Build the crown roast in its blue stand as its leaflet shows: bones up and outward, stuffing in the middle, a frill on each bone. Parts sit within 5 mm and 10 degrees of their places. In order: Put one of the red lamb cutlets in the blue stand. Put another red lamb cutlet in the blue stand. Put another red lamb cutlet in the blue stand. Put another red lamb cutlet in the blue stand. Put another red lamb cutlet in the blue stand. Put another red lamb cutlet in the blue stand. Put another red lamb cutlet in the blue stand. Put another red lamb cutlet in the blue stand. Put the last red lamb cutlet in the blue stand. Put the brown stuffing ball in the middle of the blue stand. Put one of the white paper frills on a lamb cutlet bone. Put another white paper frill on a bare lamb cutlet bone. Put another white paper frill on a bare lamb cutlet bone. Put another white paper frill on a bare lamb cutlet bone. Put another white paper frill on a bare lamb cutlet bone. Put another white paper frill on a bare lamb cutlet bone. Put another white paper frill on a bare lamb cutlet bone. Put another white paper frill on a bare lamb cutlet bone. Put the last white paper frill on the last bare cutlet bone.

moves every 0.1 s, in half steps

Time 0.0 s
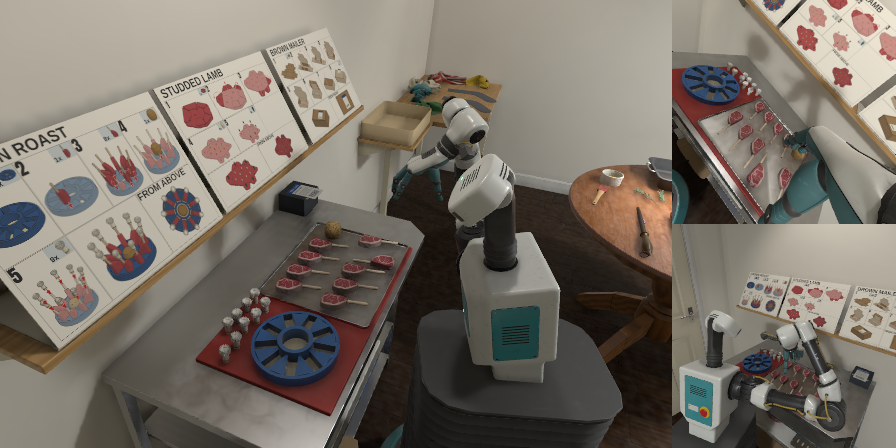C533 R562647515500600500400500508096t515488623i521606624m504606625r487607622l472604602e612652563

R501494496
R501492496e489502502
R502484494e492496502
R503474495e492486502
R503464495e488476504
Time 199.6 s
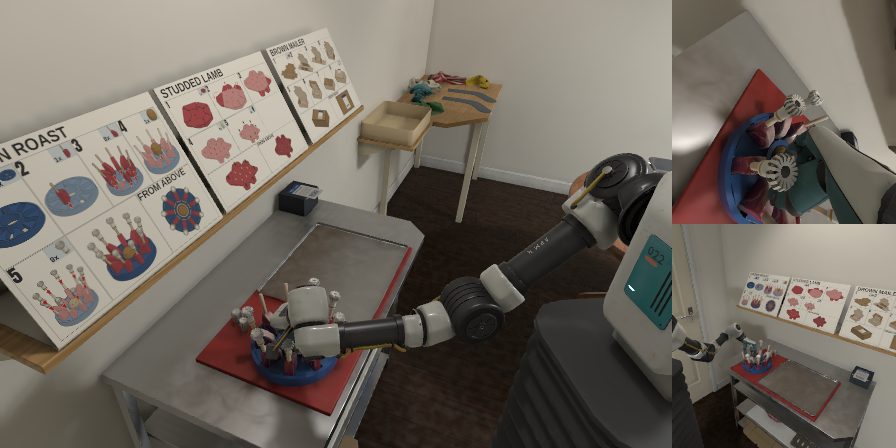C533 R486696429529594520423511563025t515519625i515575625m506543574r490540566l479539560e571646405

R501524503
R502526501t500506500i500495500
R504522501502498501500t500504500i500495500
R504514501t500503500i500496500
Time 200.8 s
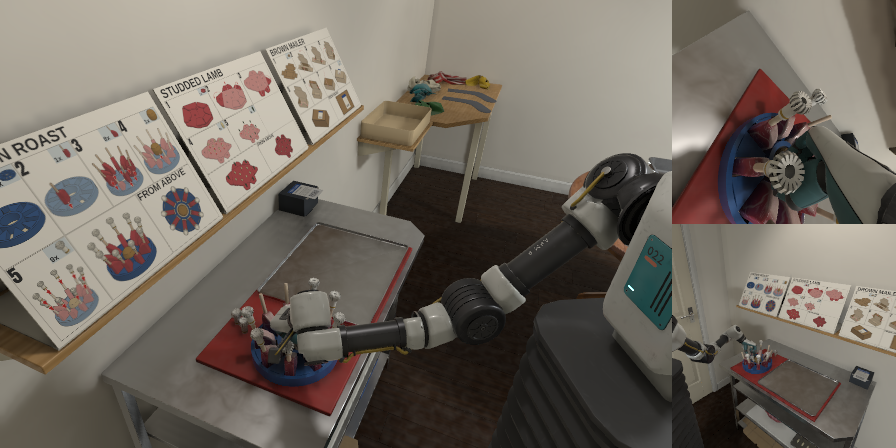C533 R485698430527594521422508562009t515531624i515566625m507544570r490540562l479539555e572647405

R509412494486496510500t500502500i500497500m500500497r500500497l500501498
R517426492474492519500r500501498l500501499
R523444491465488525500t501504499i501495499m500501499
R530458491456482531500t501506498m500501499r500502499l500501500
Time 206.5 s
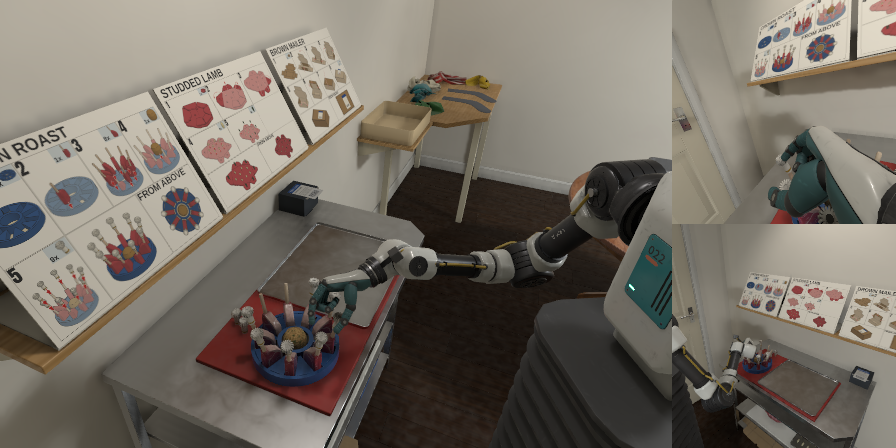C533 R502671420469559426405474518025t515519624i515575625m506543574r490540566l479539559e620658457

R499476497
hold
hold
hold
B503499500
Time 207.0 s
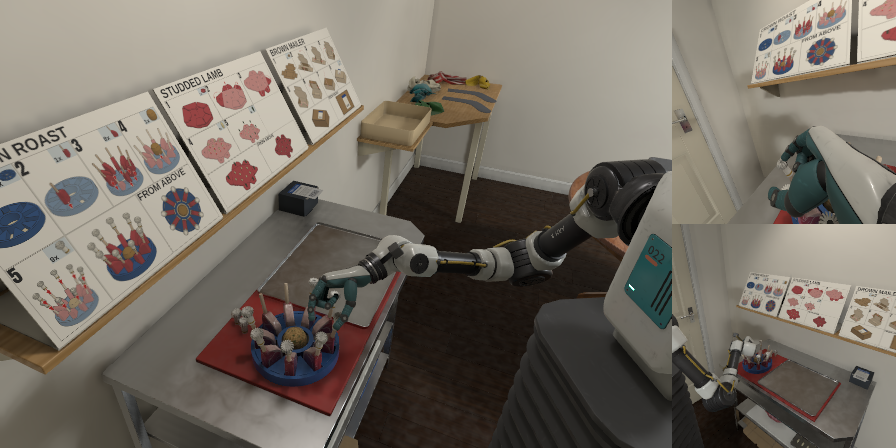C533 R501669420469559425405474518025t515519624i515575625m506543574r490540566l479539559e619658458

B511498500
B522496500
B532494501
B539492501
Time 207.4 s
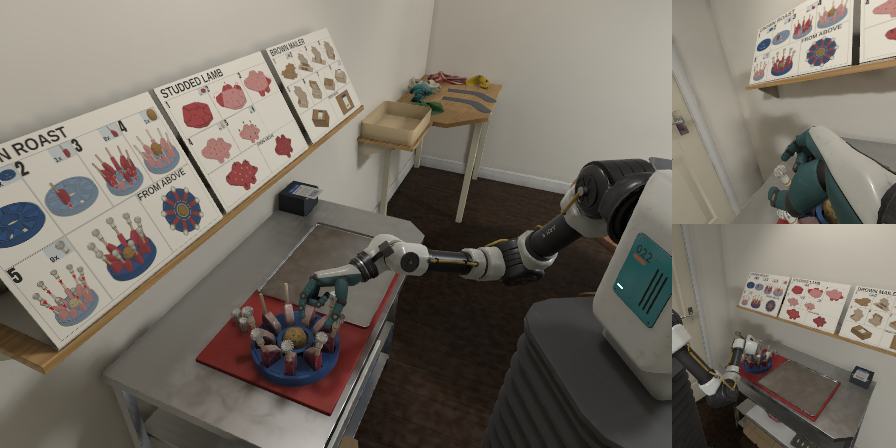C533 R494668420469559425405473518025t515519624i515575625m506543574r490540566l479539559e610658458

B542492501
B540492501
R507494497 B535493501
B526495501
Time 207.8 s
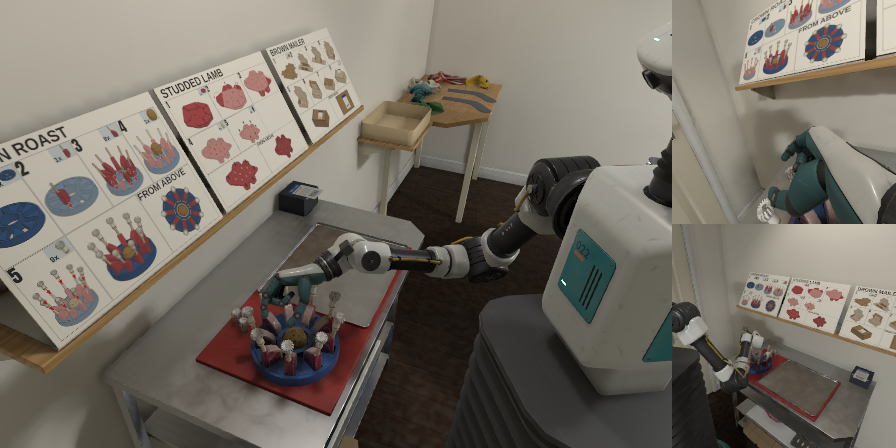C533 R475669421470559425405474518025t515519624i515575625m506543574r490540566l479539559e594658460

B515498501
hold
hold
hold
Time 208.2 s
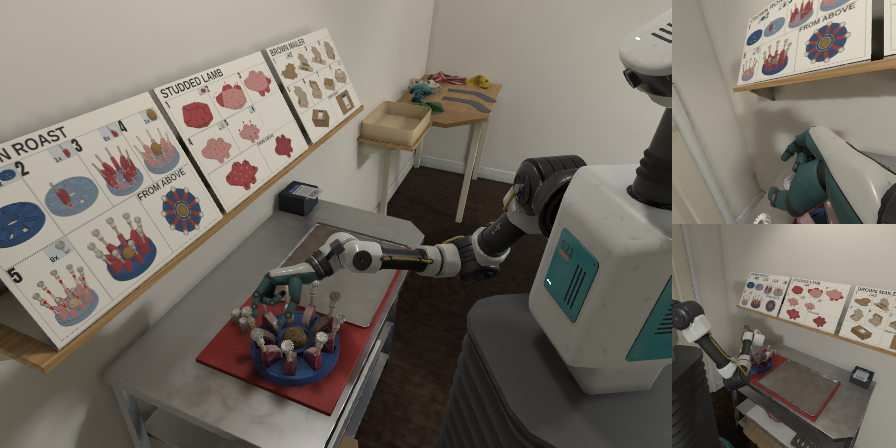C533 R472668421470559425405473517025t515519624i515575625m506543574r490540566l479539559e590658461

hold
hold
hold
hold
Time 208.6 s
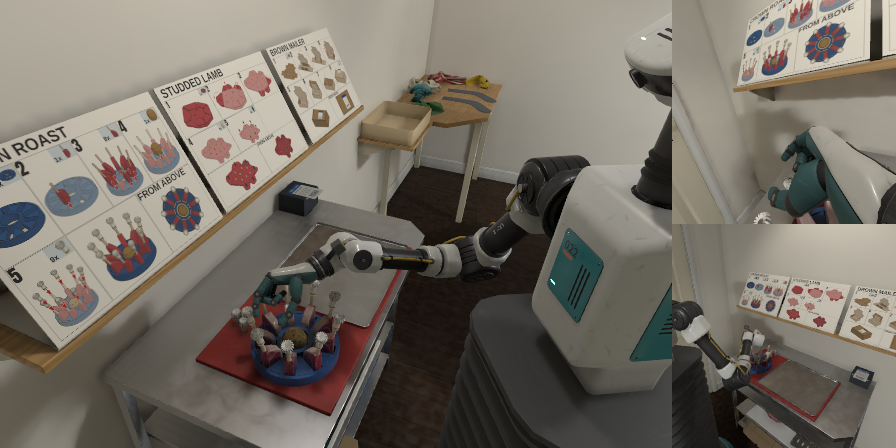C533 R472669421470559425405474517025t515519624i515575625m506543574r490540566l479539559e590658460

hold
hold
R486500515516494498500
R469506532534486496500
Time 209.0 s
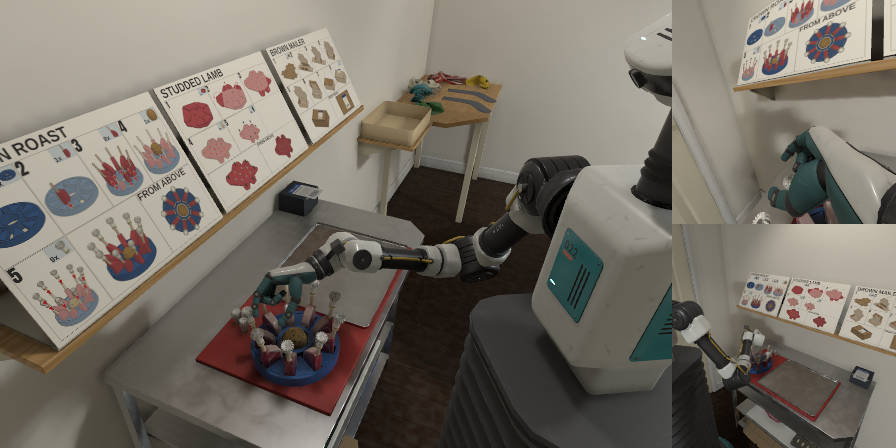C533 R471669422471562427405473515025t515519624i515575625m506543574r490540566l479539559e588657461

R449512553551476495500
R439520565558468495500
R430522571563464495500
R430524571562460497500
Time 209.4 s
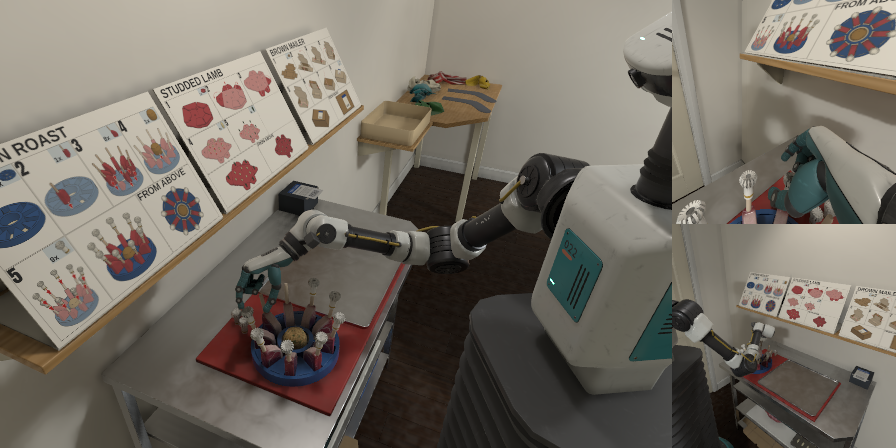C533 R460674436486586452404477485025t515519624i515575625m506543574r490540566l479539559e569652460

R435530563557460497500
R442538556553460499500
R461558549549460498500
R485584545544462498500
